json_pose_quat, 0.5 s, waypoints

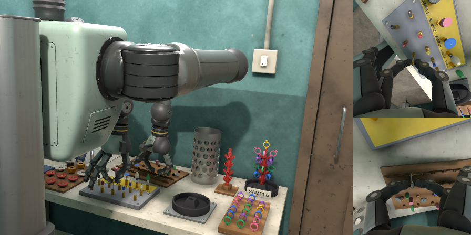R 512 -52 30, 1 6 -100, 17 98 6, 12, tips 0 -16 129, 23 100 131, 0 14 131, -23 102 130. L 313 3 71, -8 5 -100, 82 -57 -10, 3, tips 0 13 144, 23 -78 145, 0 -7 146, -23 -78 145. Base. Camera -531 -540 500, 91 36 -22, 38 -92 5
{"right": {"position": [0.512, -0.052, 0.030], "rotation": [0.002, 0.085, 0.996, 0.028], "gripper": 0.012, "thumb": [0.000, -0.016, 0.129], "index": [0.023, 0.100, 0.131], "middle": [0.000, 0.014, 0.131], "ring": [-0.023, 0.102, 0.130]}, "left": {"position": [0.313, 0.003, 0.071], "rotation": [0.041, -0.885, -0.463, 0.025], "gripper": 0.003, "thumb": [0.000, 0.013, 0.144], "index": [0.023, -0.078, 0.145], "middle": [0.000, -0.007, 0.146], "ring": [-0.023, -0.078, 0.145]}, "base": [0.000, 0.000, 0.000]}

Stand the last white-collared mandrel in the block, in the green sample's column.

{"right": {"thumb": [0.000, -0.015, 0.129], "index": [0.023, 0.103, 0.129], "middle": [0.000, 0.013, 0.131]}, "left": {"position": [0.312, 0.003, 0.058], "gripper": 0.000, "thumb": [0.000, 0.005, 0.141], "middle": [0.000, 0.004, 0.140]}}
